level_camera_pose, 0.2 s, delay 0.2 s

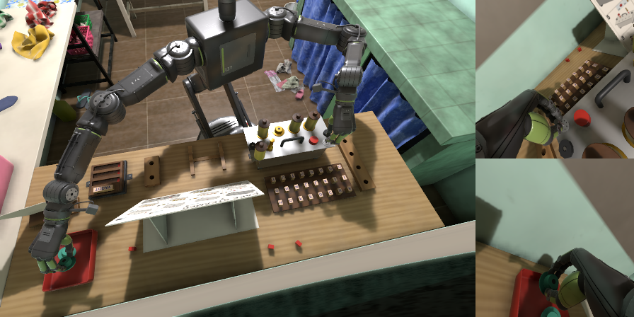R -528 751 40, -9 91 -41, -15 -42 -89, 23, tips 14 25 124, 24 63 125, 6 63 126, -10 43 56, -22 42 51. L 350 695 460, -1 100 1, -3 -1 100, 4, tips 15 -37 124, 24 -54 125, 7 -57 125, -10 -40 59, -21 -39 54. Base. Camera 1645, 1 88 47, 100 -1 0
R368688260491591459485458411023t500500500i500500500m500500500r500500500l500500500 L588674365499600501497499600004t500500500i500500500m500500500r500500500l500500500 B500500500

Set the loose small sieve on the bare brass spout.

R368688260491591458485458411009t503522494i498489496m500490496r500499500l501499501 L578660368499600501507500600000t500495498i499502499m500504498r500499498l500499498
